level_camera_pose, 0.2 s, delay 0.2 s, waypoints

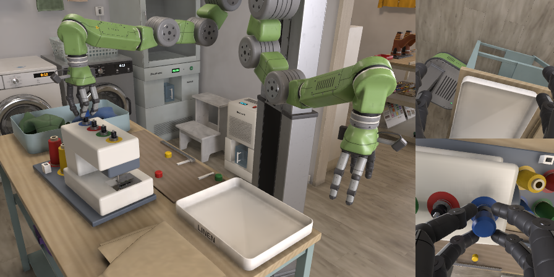R -394 375 1091, 0 100 0, -78 0 62, 15, tips 18 -15 147, 18 15 147, -18 15 147, -18 -15 147. L 349 424 737, 0 100 0, -61 0 -79, 126, tips 18 74 147, 18 -74 147, -18 -74 147, -18 74 147. Base. Camera 1422, 1 39 92, 100 -1 0
R402594523500600500422500562015t500500500i500500500m500500500r500500500 L587606434500600500439500421126t500500500i500500500m500500500r500500500 B500500500

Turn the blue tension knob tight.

R402594523500600500405500531015t500499500i500500499m500500499r500499500 L587606434500600500438500421126 B500501500
